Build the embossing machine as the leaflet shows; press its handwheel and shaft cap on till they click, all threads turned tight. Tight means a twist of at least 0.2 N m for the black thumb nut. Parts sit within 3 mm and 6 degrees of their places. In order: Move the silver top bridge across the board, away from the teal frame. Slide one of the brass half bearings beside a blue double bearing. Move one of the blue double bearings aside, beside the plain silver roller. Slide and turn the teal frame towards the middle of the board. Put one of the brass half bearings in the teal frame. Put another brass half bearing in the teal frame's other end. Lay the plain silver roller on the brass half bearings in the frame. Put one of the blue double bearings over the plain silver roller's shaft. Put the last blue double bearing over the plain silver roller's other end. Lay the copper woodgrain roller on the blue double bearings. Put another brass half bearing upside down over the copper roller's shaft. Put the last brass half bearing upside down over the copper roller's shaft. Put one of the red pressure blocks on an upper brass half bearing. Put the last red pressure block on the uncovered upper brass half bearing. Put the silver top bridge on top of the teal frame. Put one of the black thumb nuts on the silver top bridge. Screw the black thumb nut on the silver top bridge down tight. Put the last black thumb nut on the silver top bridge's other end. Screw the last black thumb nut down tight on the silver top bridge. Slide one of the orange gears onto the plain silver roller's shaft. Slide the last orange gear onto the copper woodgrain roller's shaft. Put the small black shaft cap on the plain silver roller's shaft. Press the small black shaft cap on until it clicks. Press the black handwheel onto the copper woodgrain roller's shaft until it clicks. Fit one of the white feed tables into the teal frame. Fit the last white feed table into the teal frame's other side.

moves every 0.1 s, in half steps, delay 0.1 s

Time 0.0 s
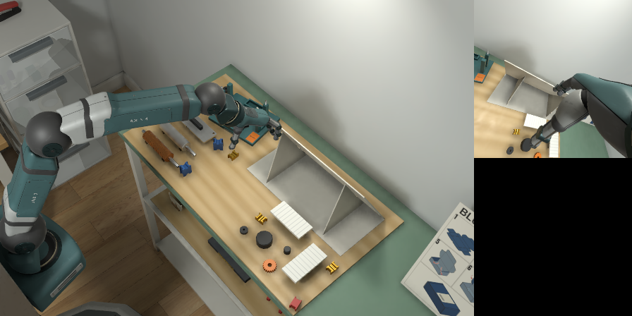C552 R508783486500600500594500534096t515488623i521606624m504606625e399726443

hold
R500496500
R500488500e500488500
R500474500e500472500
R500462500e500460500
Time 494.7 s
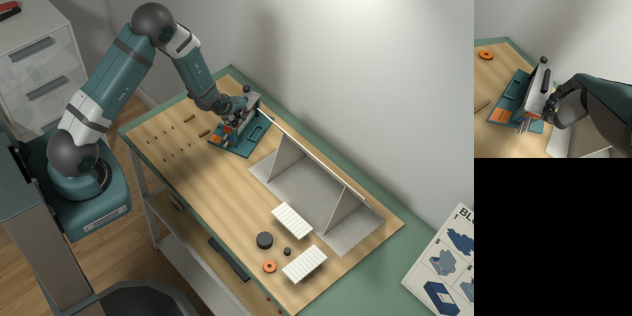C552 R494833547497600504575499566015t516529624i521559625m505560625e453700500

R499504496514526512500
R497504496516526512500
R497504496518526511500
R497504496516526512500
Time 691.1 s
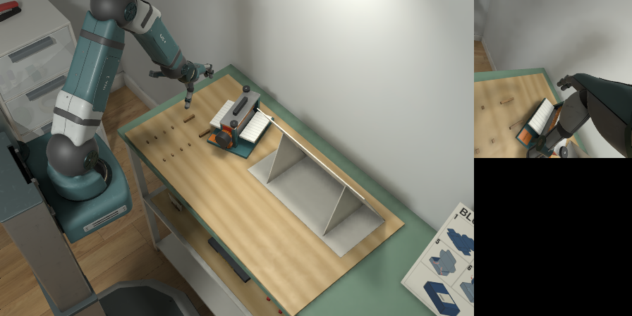C552 R466817566507600497541500591096t515472614i521621614m504621616e433688502

hold
hold
hold
hold
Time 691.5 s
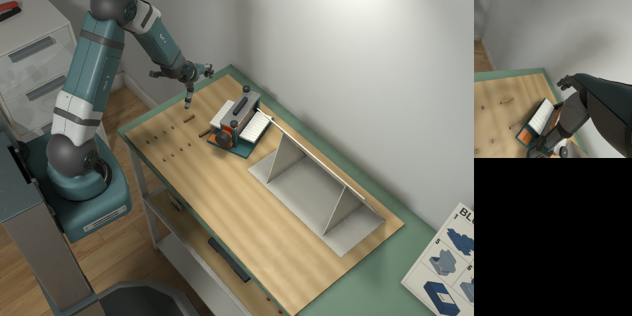C552 R466817566507600497541500591096t515472614i521621614m504621616e433688502

done
